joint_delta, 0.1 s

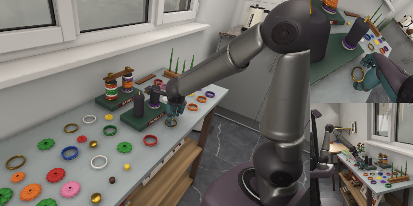R joints -41 17 -25 120 -47 36 99, 474 36 27, 0 -1 -100, 71 -71 1, 63, tips 15 8 124, 21 86 125, 4 85 126, -12 86 122, -27 87 110. Torso joints 468. Base. Camera -56 505 536, 69 -49 -53, -54 -84 8

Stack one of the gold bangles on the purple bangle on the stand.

R497529494507484470533490t500504500i500494501m500495500r500495500l500491500 B500500500
